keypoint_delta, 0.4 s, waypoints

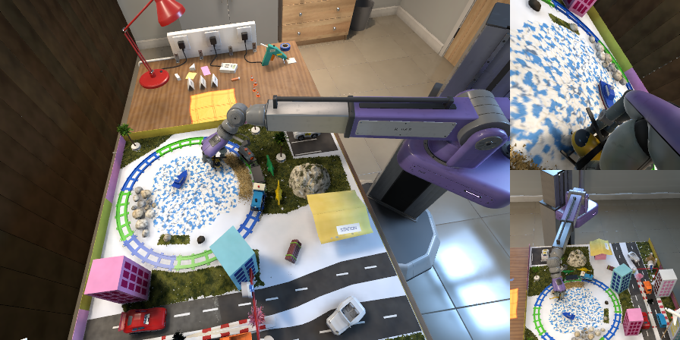R -209 772 593, -13 98 11, -85 -6 -52, 23, tips 15 24 122, 24 63 123, 7 61 123, -8 29 69, -16 30 59. Camera 804, -5 82 58, 100 6 0

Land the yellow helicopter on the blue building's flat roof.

R516445451484500492511501501t501513497i499495498m499494498r500499495l500501499
